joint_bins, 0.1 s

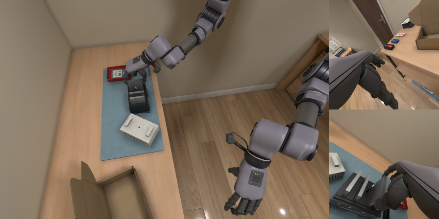R joints -2 8 91 -27 -62 57, 460 -410 146, 6 -9 -99, 67 -73 11, 43, tips 15 8 124, 24 86 126, 5 45 63, -12 42 56, -28 39 51. L joints 17 -3 82 161 60 -149, 599 164 162, 10 -4 -99, -90 -43 -7, 96, tips 15 12 123, 26 -105 124, 5 -106 125, -16 -106 122, -40 -102 103. Torso joints 777. Base. Camera 782 39 749, -41 -33 -85, -63 77 0

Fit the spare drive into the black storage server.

128 128 126 127 130 129 73 128 128 128 128 128 128 128 128 128 128 128 128 128 128 128 128 128 128 128 128 128 255 128 128 128 128 128 128 128 128 128 128 128 128 128 128 128 128 128 128 128
